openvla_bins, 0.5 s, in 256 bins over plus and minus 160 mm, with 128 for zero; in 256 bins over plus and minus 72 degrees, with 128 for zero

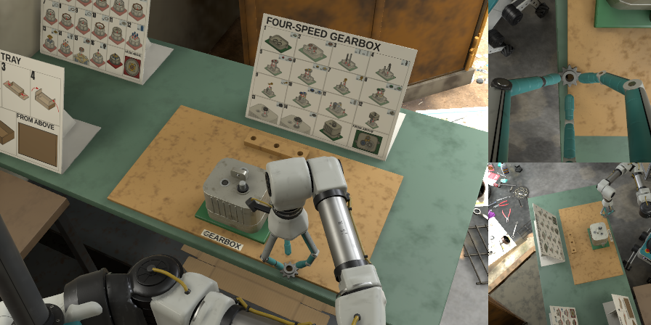R 101 220 1241, 8 64 76, 83 -46 31, 32, tips 0 -22 200, 19 11 200, -19 11 199. Base. Camera 1157, -7 -64 -77

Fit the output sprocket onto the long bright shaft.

128 136 138 128 128 128 47 128 128 128 128 128 128 128 128 128 128 128 128
